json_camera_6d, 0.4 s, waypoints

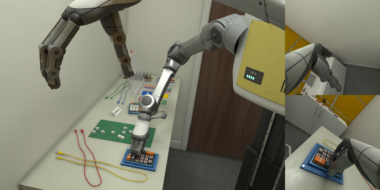R -10 265 1074, -10 96 28, -29 24 -93, 7, tips 17 35 119, 18 70 124, 7 47 80, -11 44 71. L -81 -37 378, -7 92 39, 87 -14 47, 104, tips 9 10 133, 25 -112 135, 6 -113 135, -11 -113 131. Base. Camera 697, 7 -92 -39
{"right": {"position": [-0.010, 0.265, 1.074], "rotation": [0.950, 0.178, -0.257, -0.295, 0.236, -0.926], "gripper": 0.007, "thumb": [0.017, 0.035, 0.119], "index": [0.018, 0.070, 0.124], "middle": [0.007, 0.047, 0.080], "ring": [-0.011, 0.044, 0.071]}, "left": {"position": [-0.081, -0.037, 0.378], "rotation": [-0.485, -0.374, 0.791, 0.872, -0.137, 0.469], "gripper": 0.104, "thumb": [0.009, 0.010, 0.133], "index": [0.025, -0.112, 0.135], "middle": [0.006, -0.113, 0.135], "ring": [-0.011, -0.113, 0.131]}, "base": [0.000, 0.000, 0.000]}

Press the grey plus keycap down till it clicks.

{"right": {"position": [-0.010, 0.268, 1.072], "rotation": [0.953, 0.174, -0.250, -0.291, 0.276, -0.916], "gripper": 0.020, "thumb": [0.014, 0.023, 0.126], "index": [0.018, 0.073, 0.124], "middle": [0.007, 0.047, 0.080], "ring": [-0.011, 0.044, 0.071]}, "left": {"position": [-0.083, -0.037, 0.378], "rotation": [-0.485, -0.372, 0.792, 0.872, -0.139, 0.469], "gripper": 0.104, "thumb": [0.009, 0.010, 0.133], "index": [0.025, -0.112, 0.135], "middle": [0.006, -0.113, 0.135], "ring": [-0.011, -0.113, 0.131]}, "base": [0.000, 0.000, 0.001]}
